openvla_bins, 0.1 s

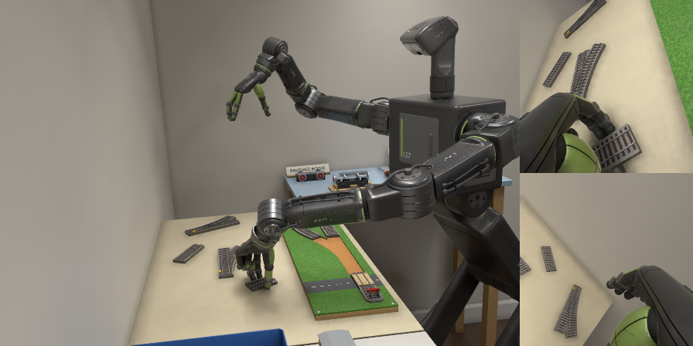R -30 -183 1569, 7 97 25, -93 15 -34, 96, tips 15 -12 123, 21 106 124, 4 106 125, -13 107 122, -28 104 102. L 4 261 1222, 7 97 25, 48 19 -86, 39, tips 15 -20 124, 24 -73 125, 6 -74 125, -10 -40 66, -21 -39 60. Base. Camera 572, -7 -97 -25

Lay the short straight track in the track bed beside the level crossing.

128 128 128 128 128 128 255 128 128 128 128 128 128 128 128 128 128 128 128 128 128 128 128 128 128 128 129 128 82 128 127 128 128 130 128 128 129 128 128 128 128 128 128 128 128 128 128
